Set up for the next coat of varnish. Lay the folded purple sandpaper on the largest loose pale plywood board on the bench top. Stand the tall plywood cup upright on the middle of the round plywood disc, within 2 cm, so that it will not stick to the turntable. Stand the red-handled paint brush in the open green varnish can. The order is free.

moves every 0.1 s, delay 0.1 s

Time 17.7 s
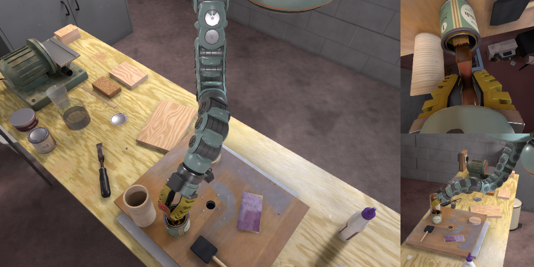C553 R481672322454567442575496434018e507641393

hold
hold
hold
hold
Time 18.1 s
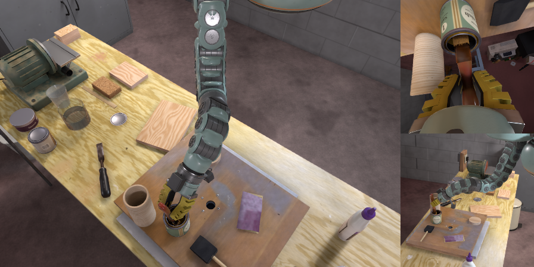C553 R481672323454567443575496434018e507641393

R500500500500500500525
hold
hold
hold
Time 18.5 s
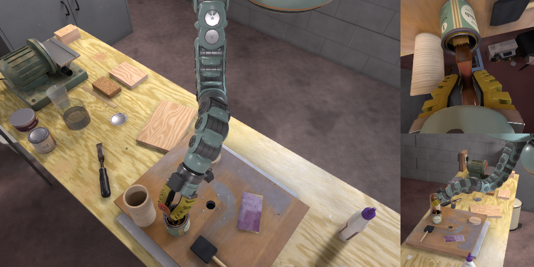C553 R481672323454567443575496434020e507641393

hold
hold
hold
hold
